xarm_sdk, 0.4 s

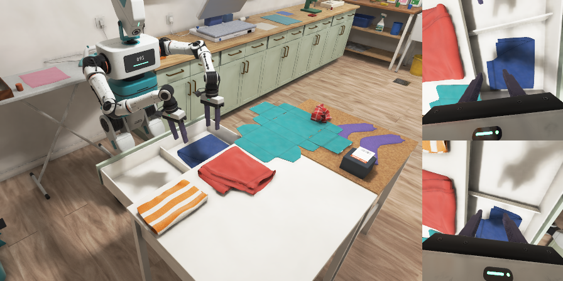R 607 -112 233, 18 14 -97, -98 -3 -19, 61. L 645 81 243, 16 -8 -98, -99 2 -16, 59. Base. Camera 1533 -891 1099, -55 60 -59, 72 69 3
right.set_servo_cartesian([607.4, -111.6, 232.7, -169.2, 7.8, -86.7])
right.set_gripper_position(403)
left.set_servo_cartesian([645.3, 80.6, 242.8, -170.6, -4.1, -92.1])
left.set_gripper_position(392)
base.move(0.0, 0.0, 0.0)

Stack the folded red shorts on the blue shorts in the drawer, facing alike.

right.set_servo_cartesian([646.7, -116.0, 238.6, -170.2, 3.7, -86.1])
left.set_servo_cartesian([655.9, 78.1, 239.0, -170.0, -3.9, -92.1])
base.move(-0.2, 0.0, 0.0)
